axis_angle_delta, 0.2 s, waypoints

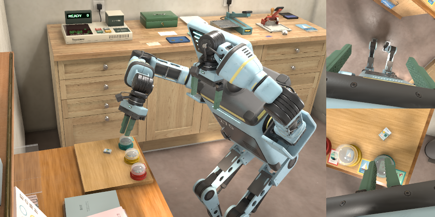R 603 -148 92, 44 9 -90, 20 -98 0, 18. L 421 97 308, 0 0 -100, 0 -100 0, 110. Camera 1266 950 934, -53 -69 -49, -81 59 5

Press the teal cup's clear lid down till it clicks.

right position: 0.0 0.0 -0.9; rotation: -0.03 0.11 -0.99 0.5
left position: 0.0 0.0 0.0
